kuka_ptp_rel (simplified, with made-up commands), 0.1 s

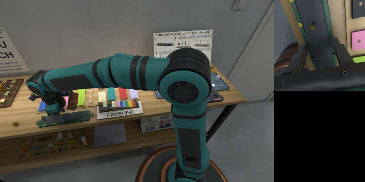R joints -57 12 101 -1 68 151, 438 579 817, 0 -1 -100, 100 -7 0, 52. Camera -89 344 1448, 67 -21 -71, -27 -96 2

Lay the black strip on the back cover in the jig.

PTP_REL {A1 0.00, A2 -0.24, A3 -0.91, A4 0.00, A5 1.15, A6 -0.01}
